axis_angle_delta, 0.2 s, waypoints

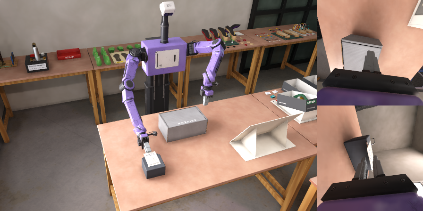R 766 -355 76, 100 0 -7, 7 0 100, 20. L 582 122 232, 0 0 -100, 100 1 0, 0. Base. Camera 1936 -706 1255, -78 28 -56, 33 95 1

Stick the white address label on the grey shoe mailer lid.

right position: 0.5 0.0 0.0; rotation: -0.10 0.54 -0.83 0.2
left position: 0.0 0.0 0.0
base: 0.0 0.0 0.0
